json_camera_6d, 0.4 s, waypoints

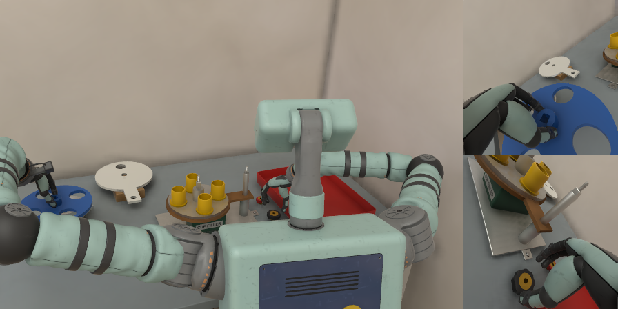R 128 150 1398, -5 89 46, -78 -33 54, 50, tips 13 8 104, 20 71 105, 5 71 105. L -428 107 1125, 28 83 49, 20 45 -87, 14, tips 14 -22 104, 14 -59 105, 5 -38 53. Base. Camera 812, 5 -89 -45
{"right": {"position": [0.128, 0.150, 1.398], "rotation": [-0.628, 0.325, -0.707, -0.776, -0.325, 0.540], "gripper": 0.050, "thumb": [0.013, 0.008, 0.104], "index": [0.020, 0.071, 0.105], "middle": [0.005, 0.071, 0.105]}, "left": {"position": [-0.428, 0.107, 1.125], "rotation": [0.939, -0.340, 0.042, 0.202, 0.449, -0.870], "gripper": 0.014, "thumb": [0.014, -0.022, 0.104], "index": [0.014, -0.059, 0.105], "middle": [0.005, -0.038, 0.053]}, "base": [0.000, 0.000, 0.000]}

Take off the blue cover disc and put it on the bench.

{"right": {"position": [0.128, 0.150, 1.398], "rotation": [-0.628, 0.324, -0.708, -0.776, -0.325, 0.540], "gripper": 0.051, "thumb": [0.013, 0.008, 0.104], "index": [0.020, 0.071, 0.105], "middle": [0.005, 0.071, 0.105]}, "left": {"position": [-0.465, 0.195, 1.150], "rotation": [0.916, -0.379, 0.134, 0.304, 0.434, -0.848], "gripper": 0.000, "thumb": [0.018, -0.056, 0.088], "index": [0.018, -0.025, 0.089], "middle": [0.005, -0.037, 0.053]}, "base": [0.000, 0.000, 0.000]}
